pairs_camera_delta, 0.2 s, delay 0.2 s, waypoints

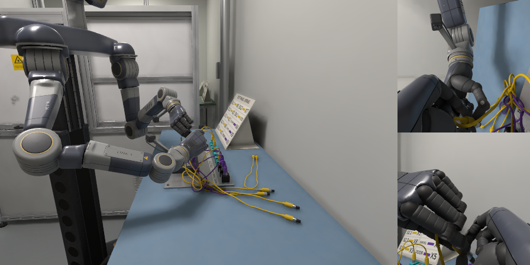R -12 36 837, 12 12 99, 71 -71 0, 3, tips 18 33 107, 19 57 108, 7 45 63, -10 43 55, -22 42 50. L -28 20 827, 69 72 -3, 21 -16 96, 5, tips 15 -32 125, 16 -61 126, 7 -44 74, -10 -41 66, -21 -39 59. Base. Camera 405, -1 -96 -26

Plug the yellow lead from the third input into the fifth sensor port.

R: position x=+0 y=-1 z=+0 rotation rx=+0.0 ry=+0.4 rz=+0.1 grip=-3 thumb thumb_x=+1 thumb_y=+4 thumb_z=-2 index index_x=+1 index_y=-7 index_z=-4 middle middle_x=+0 middle_y=+0 middle_z=+0 ring ring_x=+0 ring_y=+0 ring_z=+0 little little_x=+0 little_y=+0 little_z=+0 | L: position x=+0 y=-1 z=-1 rotation rx=+0.3 ry=-0.6 rz=+0.1 grip=-5 thumb thumb_x=+0 thumb_y=-13 thumb_z=-4 index index_x=+1 index_y=+13 index_z=-3 middle middle_x=+0 middle_y=+0 middle_z=+0 ring ring_x=+0 ring_y=+0 ring_z=-1 little little_x=+0 little_y=+0 little_z=+0 | base forward=+0 left=+0 turn_left=+0.0
